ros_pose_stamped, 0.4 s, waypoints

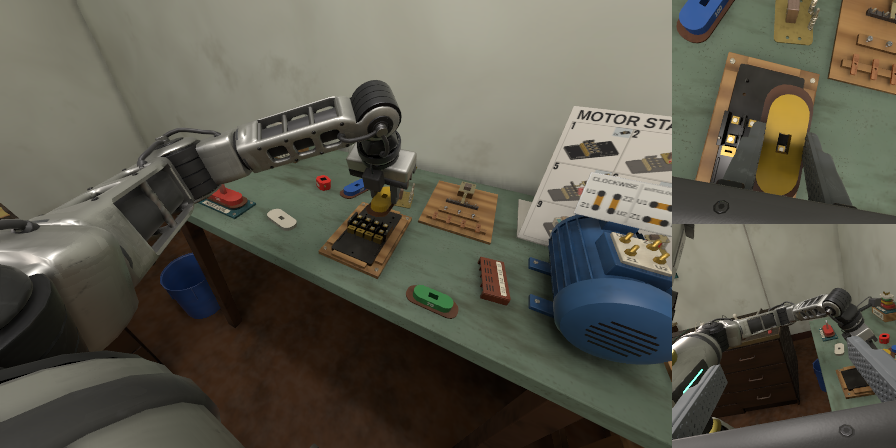R 353 -155 380, -10 99 -7, 99 10 -3, 110. L 547 205 124, 45 1 -89, 5 -100 1, 34. Base. Head 33 39. Camera 112 46 410, 65 42 -63, 54 -84 0
right_pose: {position: {x: 0.3525, y: -0.1545, z: 0.3798}, orientation: {x: -0.500, y: -0.535, z: -0.447, w: 0.513}}
right_gripper: {position: 0.1100}
left_pose: {position: {x: 0.5473, y: 0.2045, z: 0.1243}, orientation: {x: -0.973, y: -0.023, z: -0.231, w: 0.002}}
left_gripper: {position: 0.0340}
base: {forward: 0.0000, left: 0.0000, turn_left: 0.000}
head: {pan: 0.571, tilt: 0.680}

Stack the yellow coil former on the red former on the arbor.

right_pose: {position: {x: 0.3524, y: -0.1546, z: 0.3798}, orientation: {x: -0.501, y: -0.535, z: -0.447, w: 0.513}}
left_pose: {position: {x: 0.5230, y: 0.3212, z: 0.1246}, orientation: {x: -0.943, y: -0.240, z: -0.224, w: 0.057}}
left_gripper: {position: 0.0240}
base: {forward: -0.0001, left: 0.0000, turn_left: 0.000}
head: {pan: 0.570, tilt: 0.679}
